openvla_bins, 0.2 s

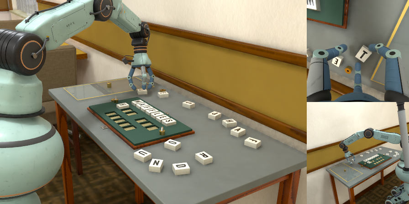R -48 -69 1550, 6 100 4, -19 -3 98, 61, tips 0 -38 146, 33 19 147, -33 19 147. Base. Camera 498, 0 -94 -34

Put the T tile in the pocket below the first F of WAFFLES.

128 134 131 129 129 129 104 128 130 127 126 127 128 130 127 128 128 128 128
